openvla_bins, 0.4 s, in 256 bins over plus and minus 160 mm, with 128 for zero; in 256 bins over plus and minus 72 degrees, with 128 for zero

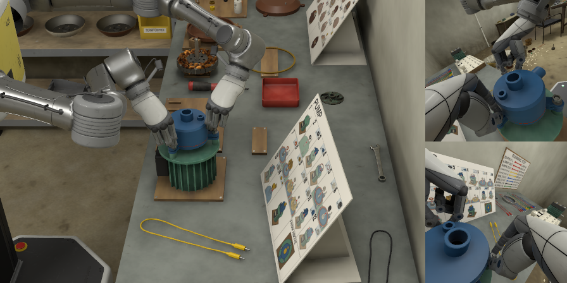R -109 2 1825, 25 74 63, 47 48 -75, 0, tips 17 39 133, 17 63 136, 7 48 75, -11 44 66. L -1 -39 1867, -17 76 62, 38 -53 76, 0, tips 18 -47 130, 19 -54 131, 7 -48 68, -11 -46 61. Base. Camera 1246, -4 -81 -59

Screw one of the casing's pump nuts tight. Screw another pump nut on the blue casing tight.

128 128 128 128 134 132 0 128 132 126 129 124 126 128 128 127 128 128 127 129 128 128 129 142 138 0 128 128 128 128 128 128 128 128 128 128 128 128 128 128 128
